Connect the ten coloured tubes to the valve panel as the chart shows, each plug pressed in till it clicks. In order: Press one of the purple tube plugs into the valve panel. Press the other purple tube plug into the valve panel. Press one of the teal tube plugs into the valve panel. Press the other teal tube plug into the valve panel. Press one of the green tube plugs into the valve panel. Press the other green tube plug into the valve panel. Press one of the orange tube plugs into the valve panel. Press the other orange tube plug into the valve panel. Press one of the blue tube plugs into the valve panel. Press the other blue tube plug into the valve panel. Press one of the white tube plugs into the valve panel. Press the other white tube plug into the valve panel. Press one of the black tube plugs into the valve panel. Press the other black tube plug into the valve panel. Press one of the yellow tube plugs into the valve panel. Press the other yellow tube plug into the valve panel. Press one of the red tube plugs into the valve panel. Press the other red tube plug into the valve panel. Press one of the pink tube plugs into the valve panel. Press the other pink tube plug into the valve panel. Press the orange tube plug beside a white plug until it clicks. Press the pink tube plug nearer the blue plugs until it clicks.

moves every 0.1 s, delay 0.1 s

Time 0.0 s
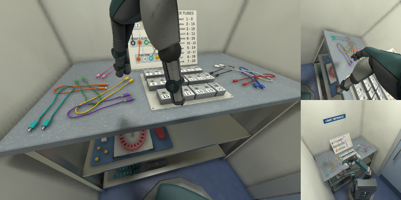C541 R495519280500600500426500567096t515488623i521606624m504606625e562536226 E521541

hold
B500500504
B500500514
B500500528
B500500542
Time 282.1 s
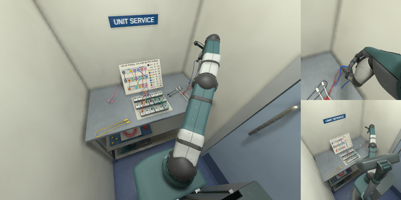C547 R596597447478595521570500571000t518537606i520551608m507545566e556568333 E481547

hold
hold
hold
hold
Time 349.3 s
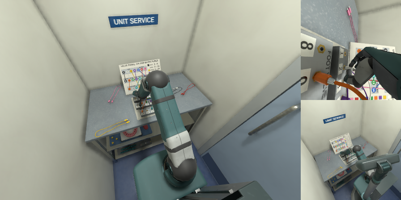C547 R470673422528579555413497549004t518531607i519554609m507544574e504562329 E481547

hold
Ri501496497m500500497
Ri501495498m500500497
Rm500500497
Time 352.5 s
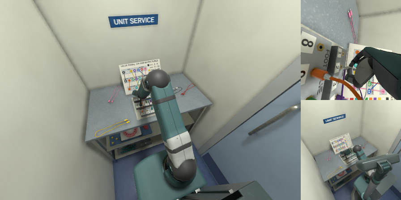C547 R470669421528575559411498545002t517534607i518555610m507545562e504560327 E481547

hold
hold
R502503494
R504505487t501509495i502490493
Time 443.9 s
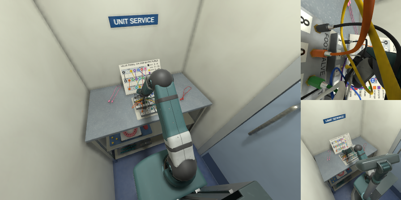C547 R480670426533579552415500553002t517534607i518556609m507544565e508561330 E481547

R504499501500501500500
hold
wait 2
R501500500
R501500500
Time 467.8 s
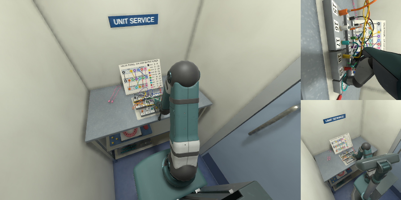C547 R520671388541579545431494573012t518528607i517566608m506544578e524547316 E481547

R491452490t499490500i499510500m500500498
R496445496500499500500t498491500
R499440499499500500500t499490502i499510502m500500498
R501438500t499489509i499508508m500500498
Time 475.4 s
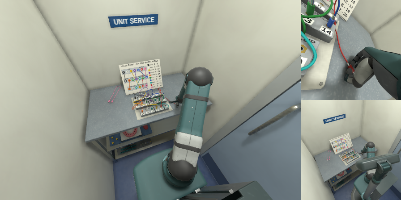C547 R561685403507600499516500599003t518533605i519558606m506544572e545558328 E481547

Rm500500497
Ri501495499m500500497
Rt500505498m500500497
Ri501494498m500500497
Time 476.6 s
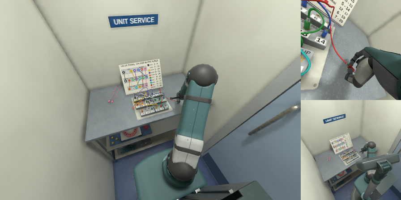C547 R561671403507600499516500599001t517535606i520556607m506545563e543552322 E481547

R499434500
R499434501
R496436503501502502500
R483447512506507507500
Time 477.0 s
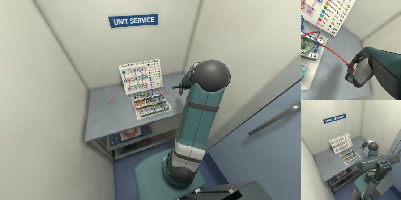C547 R561643404507600499516500599001t517535606i519556608m506545563e539541307 E481547

R468462522511512513500
R455481529515515519500
R450494533517517523500
R447501534517517526500
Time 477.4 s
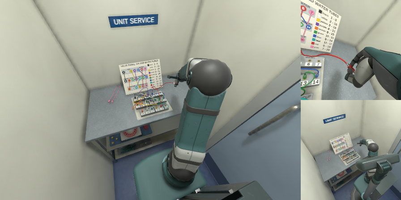C547 R546630413488598516535489593001t517535606i519556608m506545563e535538301 E481547

R446503534516516528500
R446504534516514529500
R447506534515513531500
R451514531513511530500
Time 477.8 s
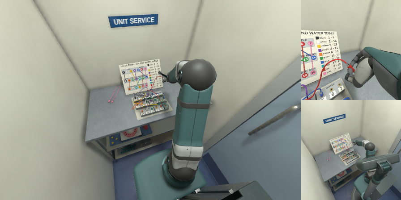C547 R524630428458580542559489580001t517535606i519556608m506545563e530541308 E481547

R458526527511508526500
R473539517507505517500
R487548508504502508500
R496552502
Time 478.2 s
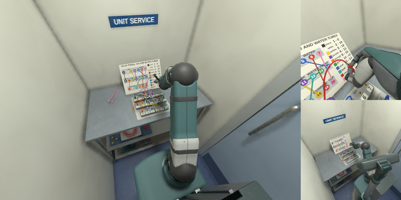C547 R509641438441558556569500573001t517535606i519556608m506545563e526550322 E481547

R499551500501500501500
R500543499
R500532499
R501517499
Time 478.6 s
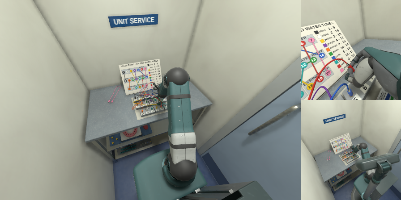C547 R508660438440557557569500572001t517535606i519556608m506545563e524561333 E481547

Rt503510495
R501501500
hold
R500502500499500501500t503509496
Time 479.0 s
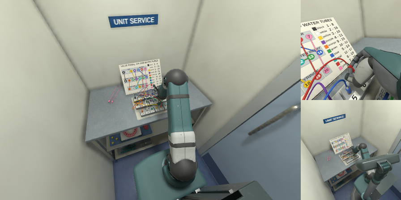C547 R508663438440557557569500572001t518535606i519556608m506545563e524564335 E481547

R501510500497502503500t503508497i502492495
R503519500494504506500
R503522501493504507500t502507497i502493496
R502519501495504506500i501493496
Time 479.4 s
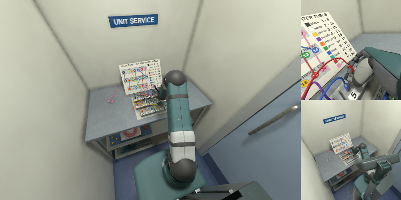C547 R509668438439557556571508570001t518535606i519556607m506545563e524566337 E481547

R502515500497502503500t501507497
R501510500
R500506500t501506497
R500503499500500499500
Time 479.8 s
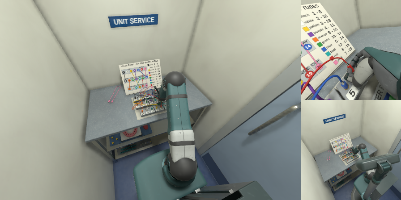C547 R509673439439557555573514567001t518534606i519556607m506545563e524570339 E481547

R501502498499497494500t501506498i500494497
R501501496498493489500
R501500496498491486500
R500499496497491486500
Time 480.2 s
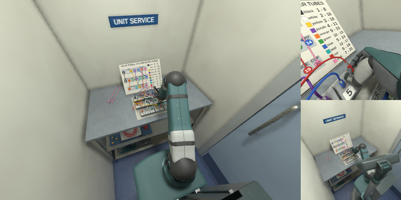C547 R510674438442564550569508572002t519534607i519556608m506545563e525569339 E481547

R500499496497490486500
R500499496497490486500
R501499495497490486500
R501500496497490487500
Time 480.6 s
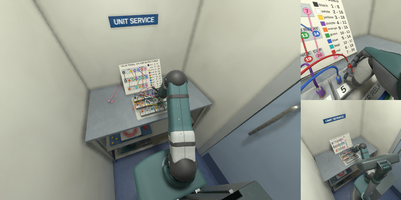C547 R511674436450577539559498580002t520534607i519556608m506545563e525567337 E481547

R500500497498493492500
R499500499499497497500
hold
hold
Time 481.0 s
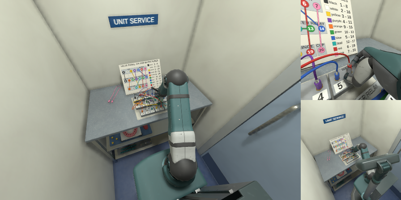C547 R511674435455583534553494585002t520534607i519557608m506545563e525565336 E481547

R501500499500500500500
R502500498
hold
R502501498
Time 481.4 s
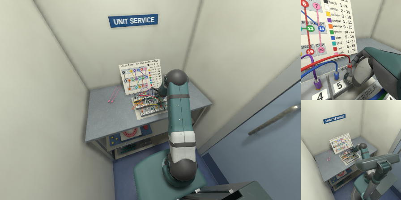C547 R511674435455583534553494585002t520534607i518557608m506545563e525565336 E481547

hold
hold
hold
R500501499500501501500t500509495i502492495
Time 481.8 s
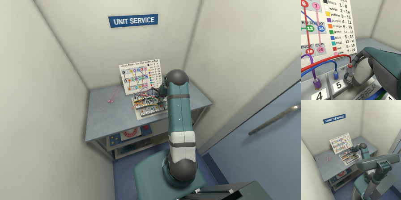C547 R512674434455583534553494585002t520534607i518557608m506545563e525565336 E481547

R500501499500502502500t500516491i503486491m500500501
R500502499500502502500t501522486i504481486
R500503499i504480486
R500505499t501523485i504480485
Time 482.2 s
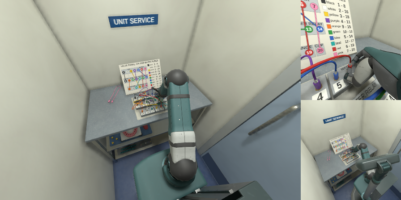C547 R512674434454582535554495584002t520534607i519557608m506545564e525565336 E481547

R500507499m500500499
R500508499
R500510499499500500500
R500511499
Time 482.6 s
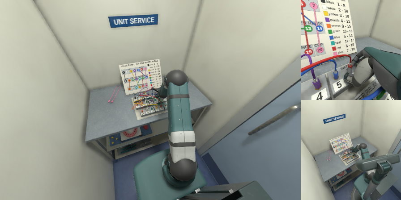C547 R512675435454581535555494584002t520534607i519557608m506545563e525566337 E481547

R499512499
hold
hold
R500504498
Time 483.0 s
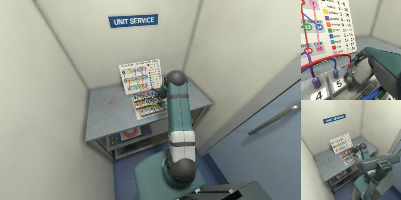C547 R512676435454581535555495584002t520534607i519557607m506545563e525567338 E481547

R500502498t501518489i503484490
R500501498t500506497i501494497
Rt500499500i500501500
Rt500496500i500503500
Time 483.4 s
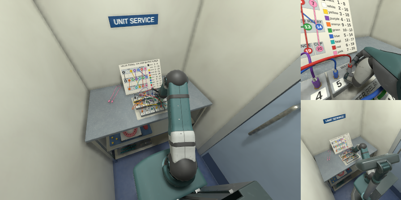C547 R512676434454582535555495584002t520534607i519557608m506545563e525566337 E481547

Rt500494500i499505500
Rt499492502i499508500m500499505
Rt498496500i498508500m500500506
Ri499504500m500500506
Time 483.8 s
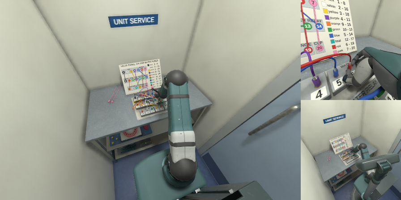C547 R512676434454582535555495584011t519528608i518564608m506544565e525566337 E481547

Rt499501499m500500506
Rt499501499i500499500m500499505
Rm500499504
Rm500500502
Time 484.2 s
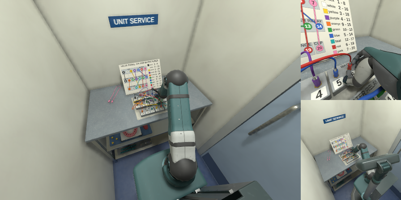C547 R512676434454582535555495584012t518528606i517566608m506543573e525566337 E481547

hold
R501498500m500500501
R506488495500501500500
R512476491500502500500
R513462490500502500500
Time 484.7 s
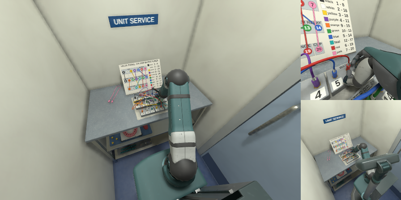C547 R513673432454582535555495583011t517528606i517566608m506543574e526565336 E481547

R511452492500502500500
R506442495
R501437497500500499500
R489438498500495497500
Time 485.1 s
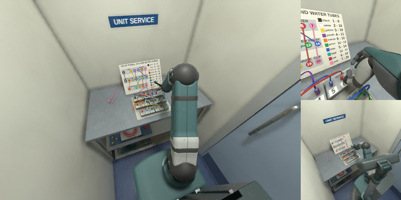C547 R517652430455582536557495582011t517528606i517566608m506543574e528553324 E481547

R476444497499490493500
R457463494500482488500
R441483491500476483500
R432495490501472481500
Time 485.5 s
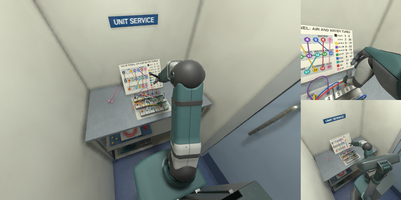C547 R505633427460587529540488591011t517528606i517566608m506543574e525544313 E481547

R430499489502471481500
R430500488503471481500
R429500487504471481500
R428500487505471482500
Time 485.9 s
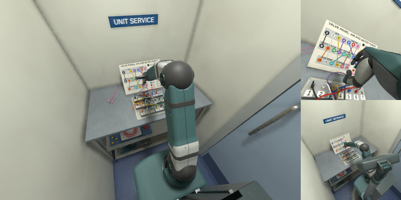C547 R478632422477595518496480598011t517528606i517566608m506543574e518544312 E481547

R428502486506471482500
R430509486506471483500
R432517486507472484500
R435527486507474485500
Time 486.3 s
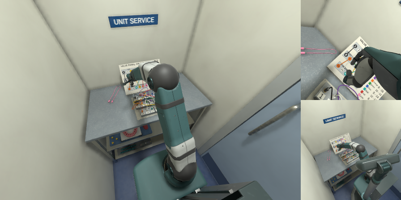C547 R451634417494598521452479585011t517528606i517566608m506543574e508547313 E481547

R438534486507475486500
R440538487508476487500
R441540487509477488500
R442540486509477488500
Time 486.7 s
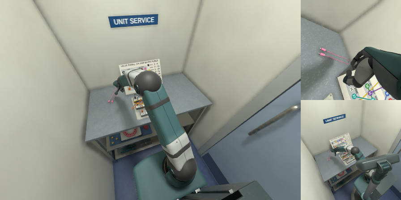C547 R427648412505595531422485560011t517528606i517566608m506543574e495556318 E481547

R443540486509477488500
R445539487509478488500
R448537487509479489500
R458530489508483492500
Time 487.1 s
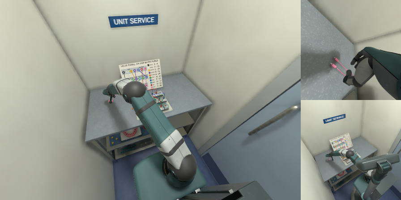C547 R405663408510589545405495531011t517528606i517566608m506543574e482570322 E481547

R470522492506488495500
R484512495503494498500
hold
hold
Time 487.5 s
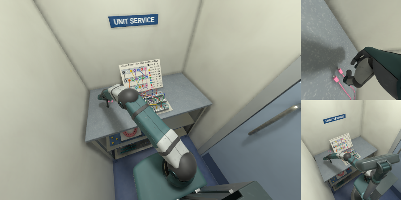C547 R395671405509585552401500516011t517528606i517566608m506543574e474581322 E481547

hold
R497511500
R496521500
R496526500
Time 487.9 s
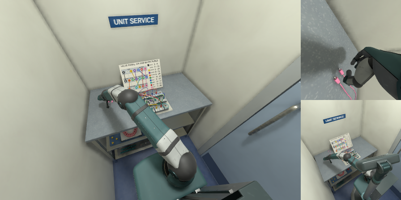C547 R394673405509585552401500516011t517528606i517566608m506543574e473582323 E481547

R497525501
R499521503
R501516506
R503509511500501500500
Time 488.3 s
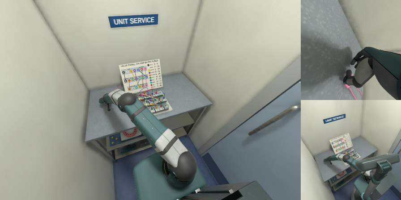C547 R393683406509585552401500516011t517528606i517566608m506543574e471589325 E481547

R505503516500502500500
R506500518500502500500
R505500516500502500500
R503500509
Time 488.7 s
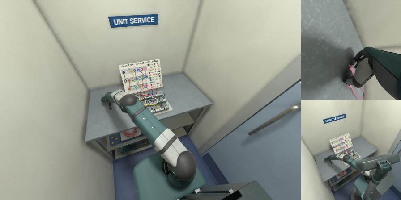C547 R395684413510585552402500519011t517528606i517566608m506543574e472594327 E481547

R501500504
hold
Rt500505500i500495500
hold
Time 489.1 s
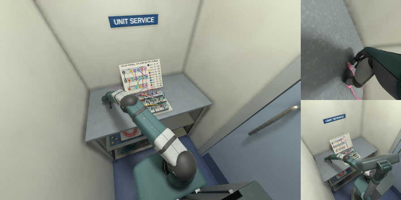C547 R395684414511585552402500520011t517529606i517566608m506543574e472596328 E481547

Rt500504500i501495500
Rt500502500i501495500
Ri501495500
Rt500497500i500495500
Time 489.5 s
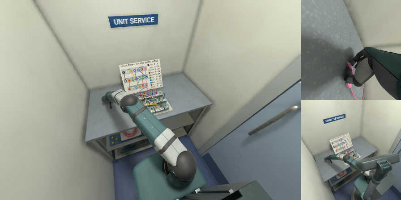C547 R395684414511585552402500520004t517533606i518560608m506543574e472596328 E481547

Rt500496500i500497500
Rt500501499i500499499
Rt501506498i501496497m500500497
Rt501508497i501495496
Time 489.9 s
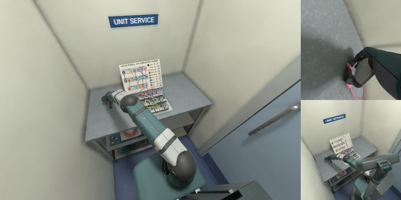C547 R395684414511585552402500520004t517531606i519557608m506543574e472596328 E481547

Rt501505498i501496498m500500497
Rt500502500m500500497
Ri501497499m500500497
Ri500497499m500500497
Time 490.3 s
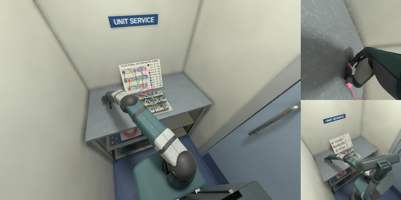C547 R395684414511585552402500520002t518534606i519557608m506543570e472596328 E481547

Rm500500497
R499500500496503501500
R498501499490509504500
R497501498484516506500
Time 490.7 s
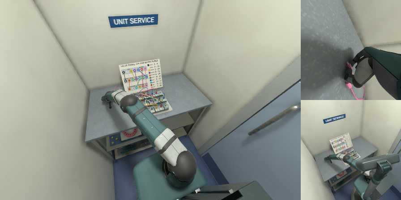C547 R395684414511587548403500523002t518534606i518557608m506543567e472596328 E481547

R497501497479522508500m500501499
R497501497478526510500t500501499
R498501497479529512500i501496498
R498501497482529514500t500502499m500500499
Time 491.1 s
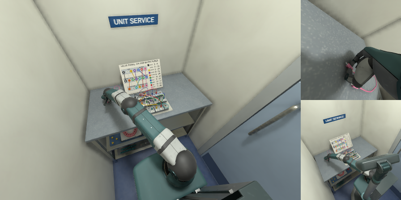C547 R394685412510598517415499553002t518534606i518557608m506544566e471602329 E481547

R498501497484530516500t500503498i501495497m500500498
R498500497486530517500
R498501497487529519500t501504498i501494497m500501498
R498501496489528521500t501504498
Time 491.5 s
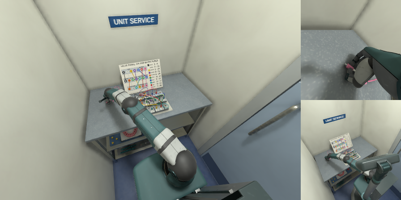C547 R392685409489599494445499584001t517534606i519557607m506544564e472602330 E481547

R498501495490527523500t501503499i501495498
R498501495492523522500t501504498i501494497
R498501496495517518500
R499502498497511512500
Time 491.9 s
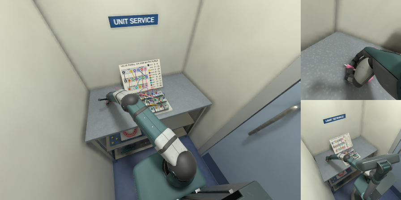C547 R390685408456590491479499598001t517535606i519557608m506545563e473595329 E481547

hold
hold
R500501500500500500500
hold
